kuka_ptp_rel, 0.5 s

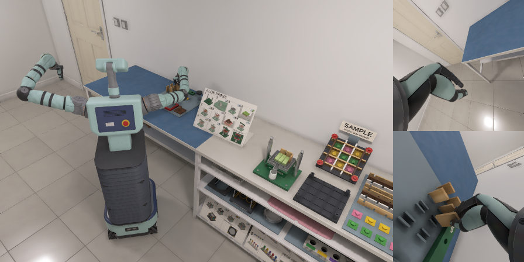R joints 60 62 -15 58 99 -82 -29, 671 -471 89, 19 -22 -96, 75 66 0, 3, tips 13 32 104, 21 47 105, 5 47 105. L joints 100 115 -58 112 131 -89 48, 454 399 314, 0 0 -100, -100 9 0, 1, tips 13 -29 104, 13 -49 105, 6 -37 62. Torso joints 160. Base. Camera -1493 -227 1240, 78 -15 -61, -17 -98 3

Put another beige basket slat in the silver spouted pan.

R: PTP_REL {A1 0.42, A2 1.19, A3 0.24, A4 1.18, A5 1.47, A6 -1.94, A7 1.19}
R: GRIP(0.0)
L: PTP_REL {A1 0.01, A2 0.08, A3 0.00, A4 0.04, A5 0.04, A6 0.02, A7 -0.04}
L: GRIP(1.0)
